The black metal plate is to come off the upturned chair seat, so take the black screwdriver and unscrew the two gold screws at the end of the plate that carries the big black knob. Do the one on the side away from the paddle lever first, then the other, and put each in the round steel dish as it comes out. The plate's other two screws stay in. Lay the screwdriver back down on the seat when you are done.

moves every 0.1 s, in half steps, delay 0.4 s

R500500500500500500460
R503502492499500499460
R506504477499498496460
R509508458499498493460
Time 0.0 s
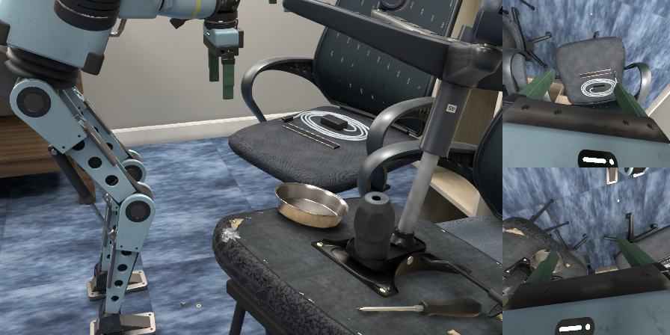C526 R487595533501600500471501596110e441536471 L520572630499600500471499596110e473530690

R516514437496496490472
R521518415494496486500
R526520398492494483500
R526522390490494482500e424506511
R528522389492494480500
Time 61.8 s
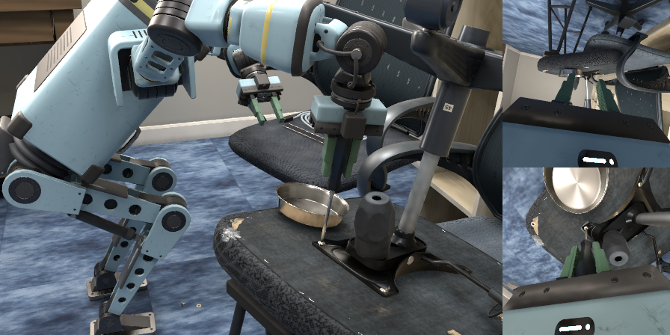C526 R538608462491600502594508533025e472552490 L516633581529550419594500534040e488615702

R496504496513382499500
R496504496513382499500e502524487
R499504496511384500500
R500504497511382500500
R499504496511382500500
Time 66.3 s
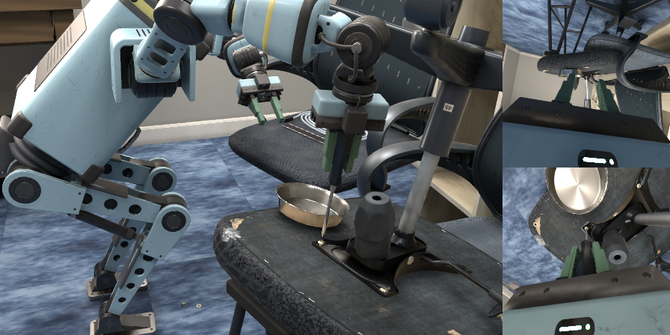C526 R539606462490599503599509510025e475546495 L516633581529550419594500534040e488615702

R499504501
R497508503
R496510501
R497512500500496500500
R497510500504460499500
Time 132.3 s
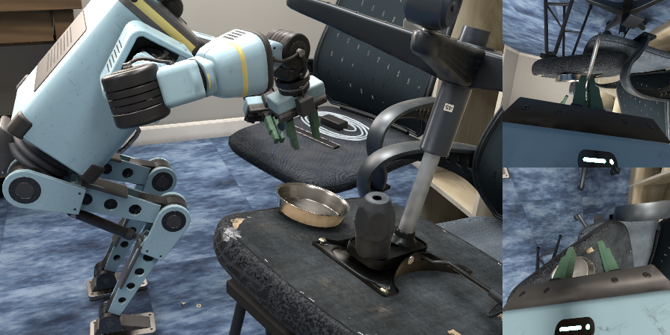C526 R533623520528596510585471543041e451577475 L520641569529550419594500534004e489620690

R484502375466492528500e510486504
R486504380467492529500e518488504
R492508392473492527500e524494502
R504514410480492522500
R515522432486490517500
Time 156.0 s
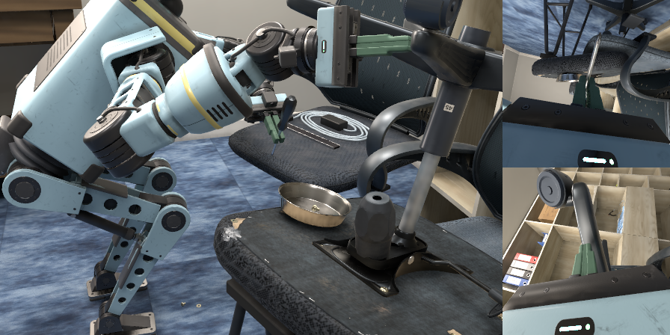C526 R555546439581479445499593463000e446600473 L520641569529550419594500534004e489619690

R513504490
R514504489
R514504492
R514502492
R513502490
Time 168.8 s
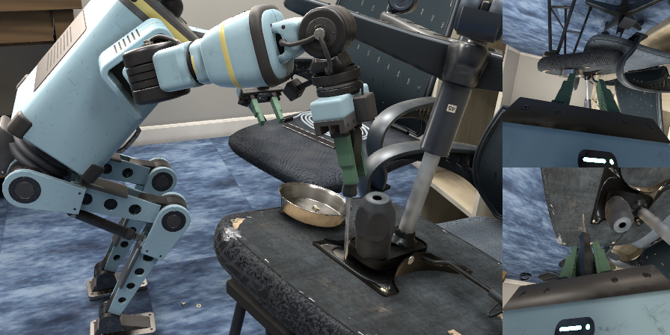C526 R544599434522595477553509584025e467571480 L516633581529550419594500534040e487617702

R532510507501512496500
R523508506501508496500
R511504503
R504500501
hold
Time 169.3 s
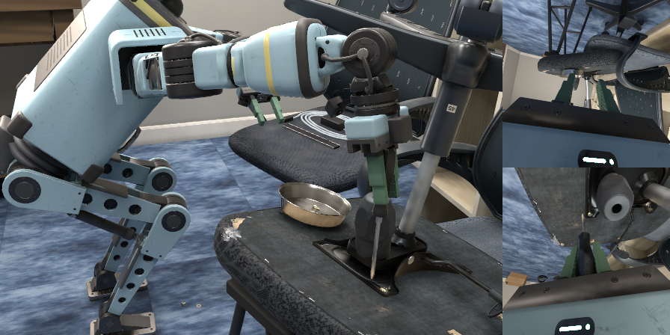C526 R555605434517595472566510575025e480569485 L516633581529550419594500534040e487617702

R500500500
hold
R500500500500506500500
R500502500500514500500
R501504499501526499500
R503506497500536497500
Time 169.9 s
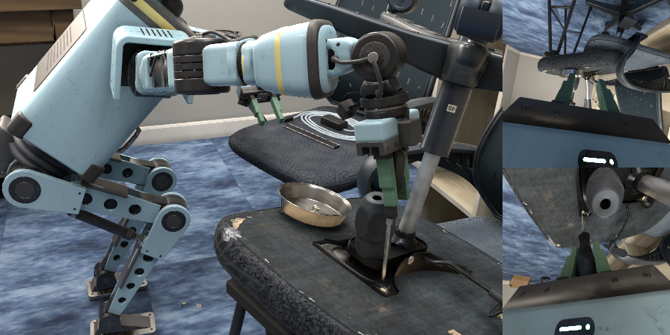C526 R558606435518594473568509573025e481569485 L516633581529550419594500534040e487617702

R503506497500540497500
R504506499500542497500
R503506500500536497500
R503504500500526497500
R501502499500516500500
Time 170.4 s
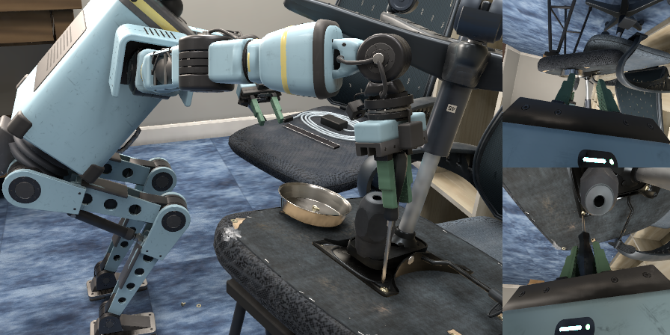C526 R558607434513594469582507556025e485568488 L516633581529550419594500534040e487617702

R500500500500508500500
hold
hold
hold
R499502499
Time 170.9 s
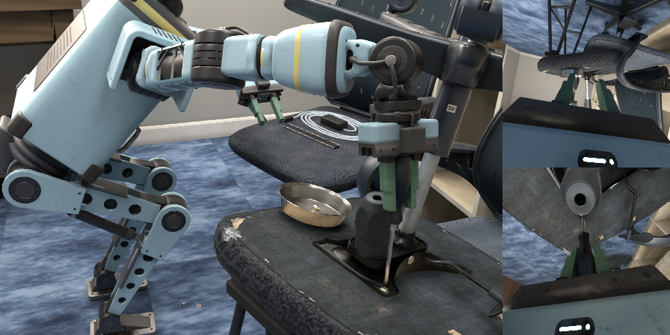C526 R559608434506594467594506534025e489567490 L516633581529550419594500534040e487617702

R497502497
R497504497
R499506496
R499510496
R500498503
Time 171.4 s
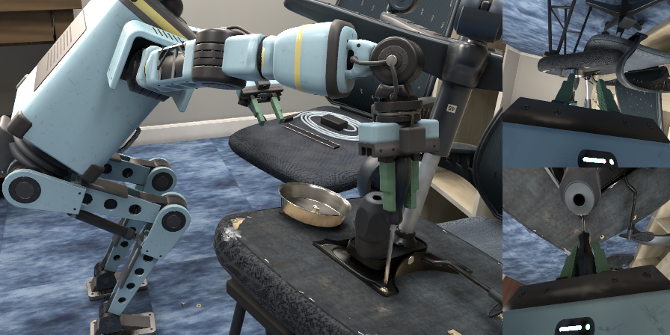C526 R558609434506594467594505533025e489568490 L516633581529550419594500534040e487617702

hold
R500496503
hold
hold
hold
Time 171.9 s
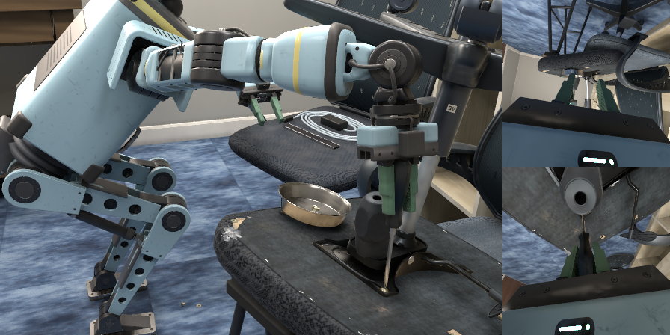C526 R558609434506594467594505533025e488568490 L516634581529550419594500534040e487617702

R499504501
R499508499501498501500
R500510500501488501500
R500510503501476504500
R500510503503464506500
R501510501503460506500
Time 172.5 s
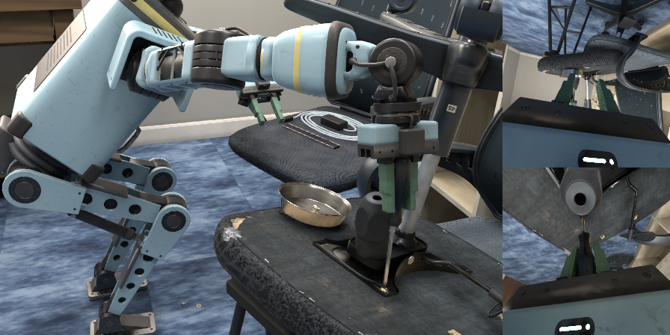C526 R558609434506594466594506533025e488568490 L516633581529550419594500534040e487617702

R500510503504472504500
R500510500503486503500
R500510500
hold
hold
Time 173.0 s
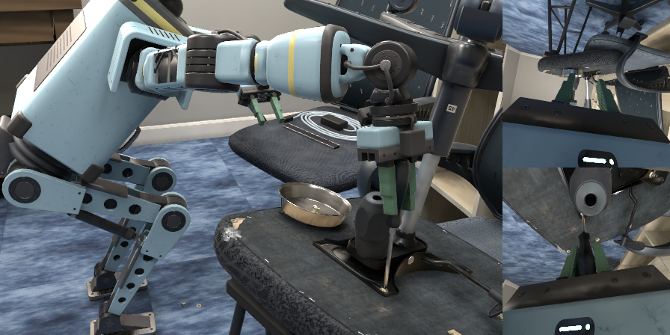C526 R559610434512594469583508555025e485569487 L516633581529550419594500534040e487617702

R500518497
R499526496
R500534494503496503500
R500540494503494503500
hold
hold
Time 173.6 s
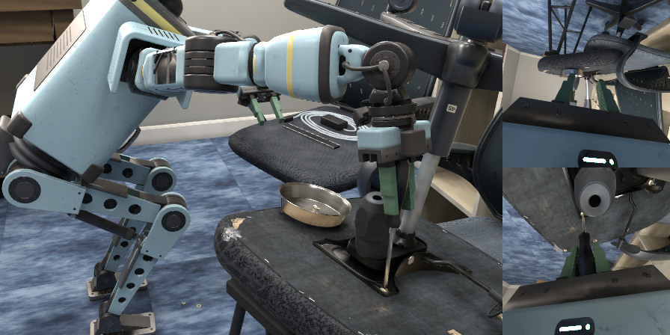C526 R559610434512594469581509557025e485569487 L516633581529550419594500534040e487617702

R499540490
hold
R499542490
R499548490
R499554490503496503500
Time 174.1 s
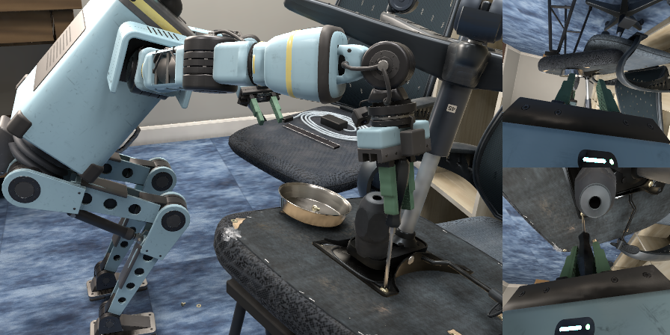C526 R559610434512594469581509558025e485570487 L515633582529550418594500534040e487617702

R499556487504492504500
R499560487504484504500
R500560489504472507500
R502560490504462507500
R502560490504450510500
R503560492504440510500
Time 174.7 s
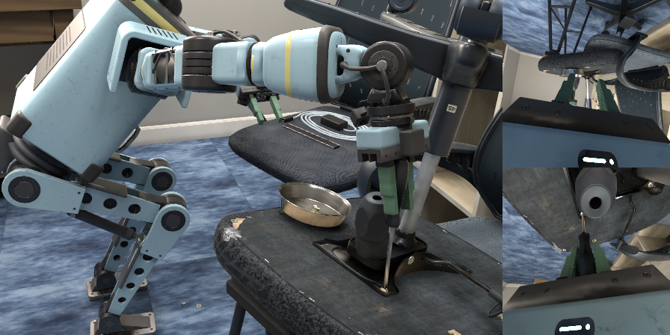C526 R559610434513594469579509561026e485570487 L515633582529550418594500534040e487617702

R501560493504436513500
R503560494503438511500
R503560492504458507500
hold
hold
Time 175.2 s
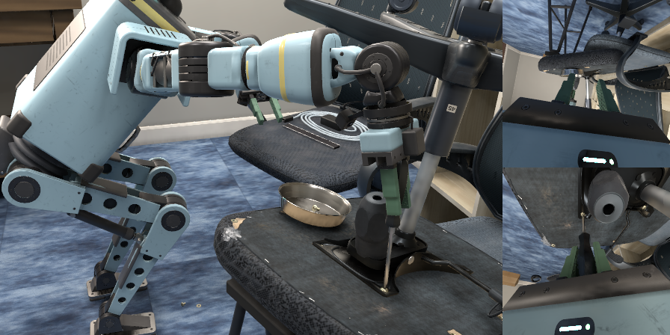C526 R559610435518595475555512583027e483572485 L515633582529550418594500534040e487617702

R500558489
R500558489504490504500
R500560492504474507500
R499560493503454511500
R500560494504434513500
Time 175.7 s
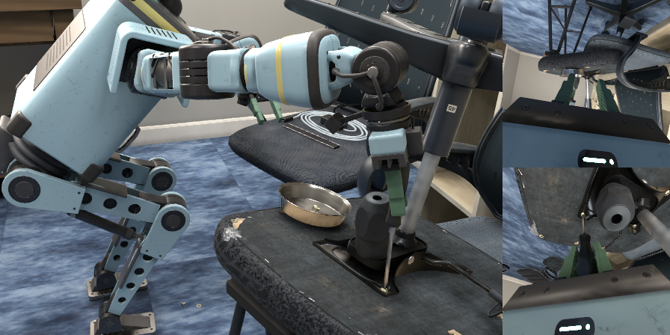C526 R559610436520596479531514594029e484572485 L515633582529550418594500534040e487617702

R499560496503420514500
R497558500500416517500
R497558500501420518500
R496556496503448514500
R493554490503478509500
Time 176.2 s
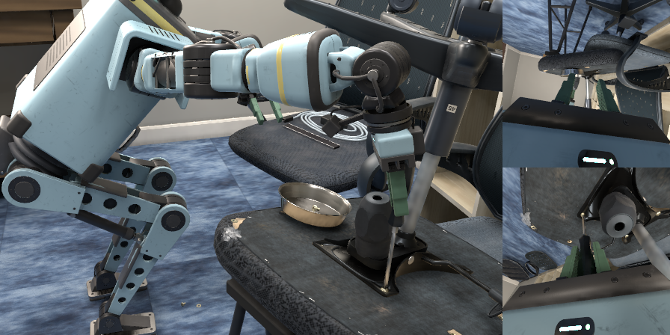C526 R560611437521597486495515599026e487573487 L515633582529550418594500534040e487617702

hold
R493554487
hold
R493552487
R493542490
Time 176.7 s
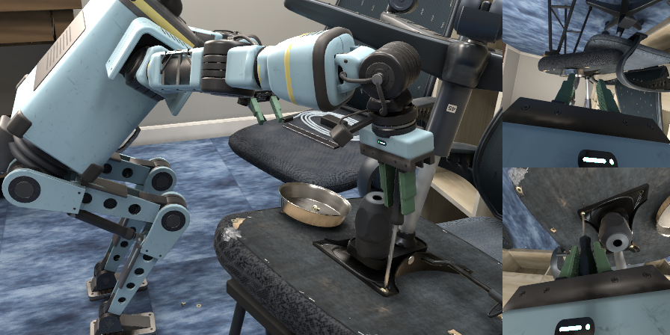C526 R560611439518598493452515587027e493573491 L515633582529550418594500534040e487617702

R494532491503498503500
R494522494501498501500
R497514497
R500508500500498503500
R500506500
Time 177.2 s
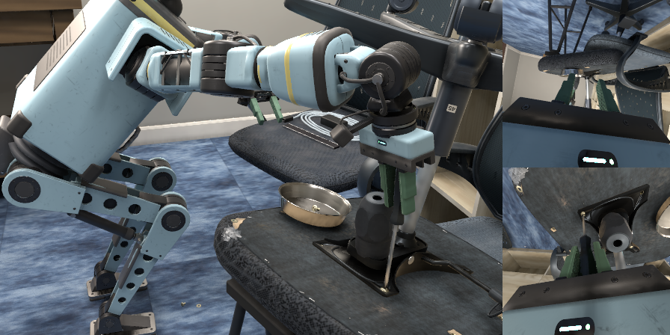C526 R560611439518598493452515587027e493573491 L515633582529550418594500534040e487617702

R497504500500498500500
hold
hold
hold
R501496501
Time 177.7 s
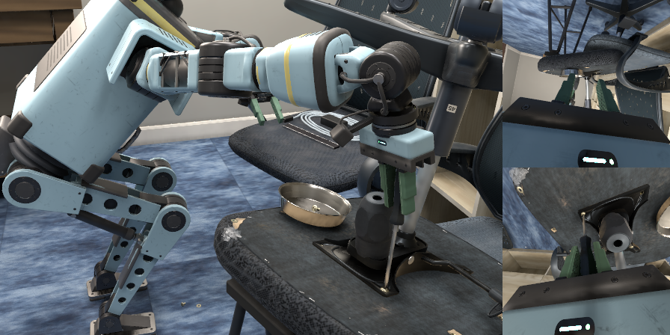C526 R560611439518598493452515587027e490572489 L516633581529550419594500534040e487617702

R503490500501504499500
R497488494506530489500
R489488486509558480500e447528460
R489494483507578479500e445542459
R496496487506590483500e463536474
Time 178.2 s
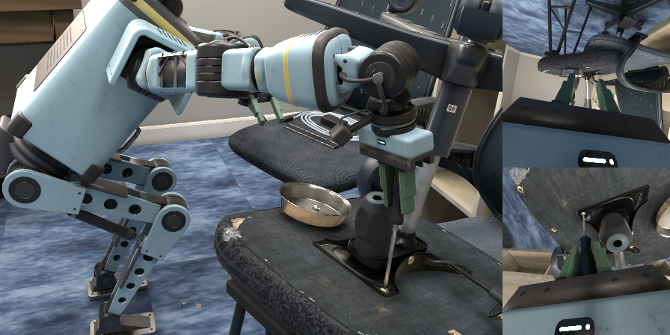C526 R560610439518598493453515587027e491572490 L516633581529550419594500534040e487617702

R499498493504596487500
R497498491503598489500
R499500493502594490500
R499500496500586492500
R499500499500554494500
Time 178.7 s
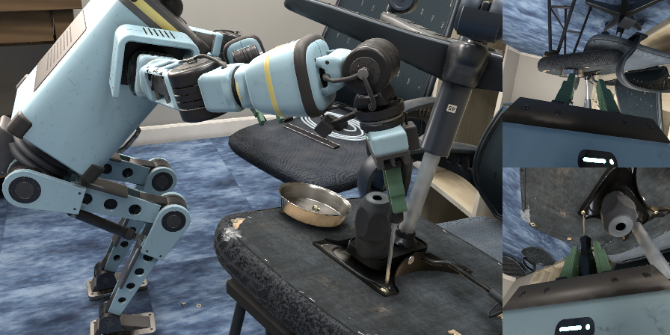C526 R558609436526595483516513598027e481578482 L516633581529550419594500534040e487617702

R500500500500520497500
hold
R500500500
hold
R500504500
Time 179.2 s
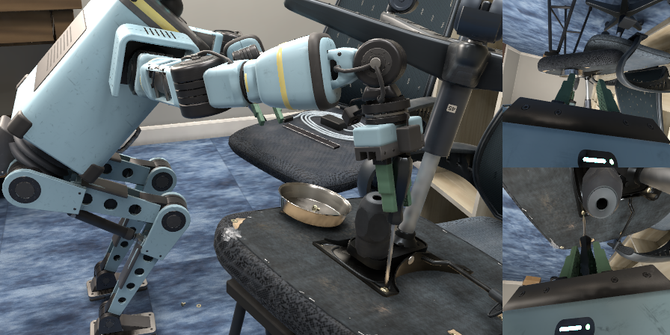C526 R558608435516594469576509565027e481577483 L516633581529550419594500534040e487617702

R500510500
R500514500
R499514499
R500514500500488503500
R501518499500472503500
R501518499501454504500
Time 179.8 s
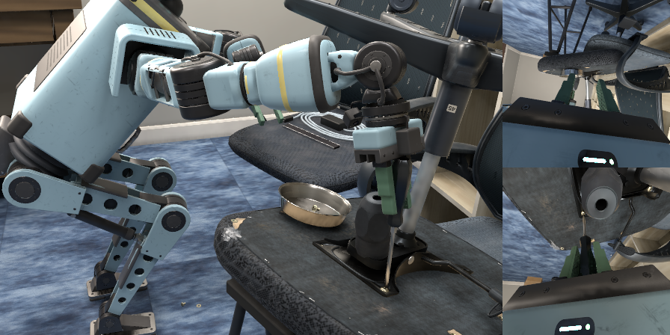C526 R558610435516594469576509565027e481578483 L516633581529550419594500534040e487617702

R501518499501438507500
R501518501501428510500
R503518503500426508500
R500516503501452507500
R500514500501480504500
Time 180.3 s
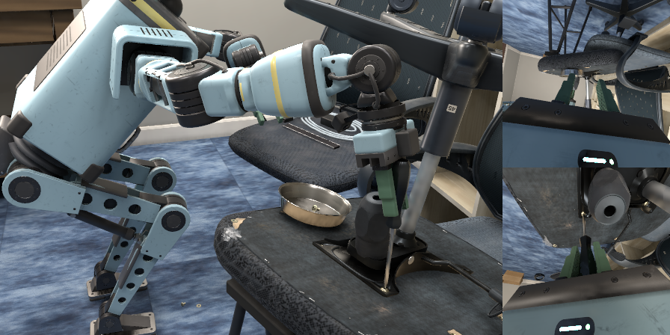C526 R558610435522594474553511584027e479581481 L516633581529550419594500534040e487617702

hold
hold
R499510499500506500500
R497504500499510499500
R500500500
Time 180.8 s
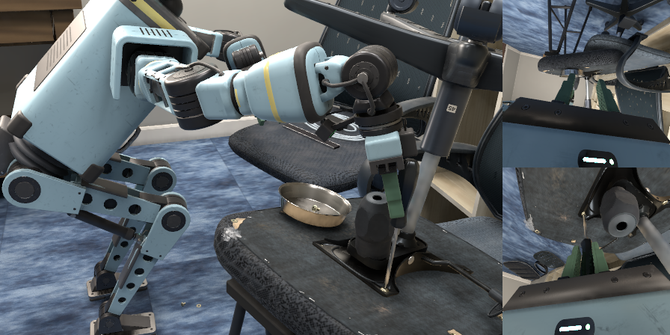C526 R558611436526595481520514597022e479581481 L516633581529550419594500534040e487617702

R501494501
R500486503
R499480501
R500486500500502500500
hold
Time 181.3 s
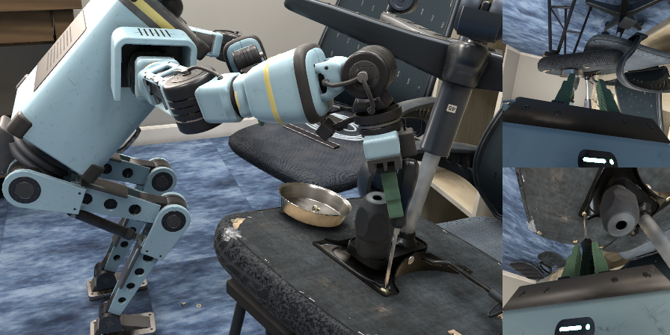C526 R558611436525595479525515596022e479582481 L516633581529550419594500534040e487617702

R500500500
hold
R497498500
R492496497
R483492494
R469486494501498501500
